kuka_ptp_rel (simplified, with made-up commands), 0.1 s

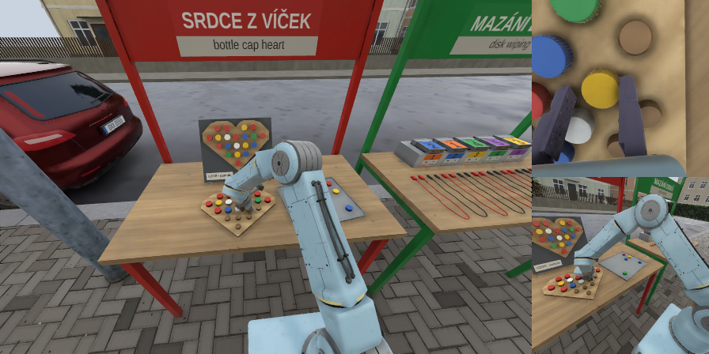R joints -10 46 25 98 -70 56 -81, 589 193 31, 24 -26 -94, -71 -70 1, 41. Torso joints 508. Base. Camera 26 176 659, 78 -8 -62, -10 -100 0

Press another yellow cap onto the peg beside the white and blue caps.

PTP_REL {A1 0.17, A2 -0.21, A3 0.19, A4 -0.10, A5 0.32, A6 0.29, A7 -0.53}
GRIP(41.8)
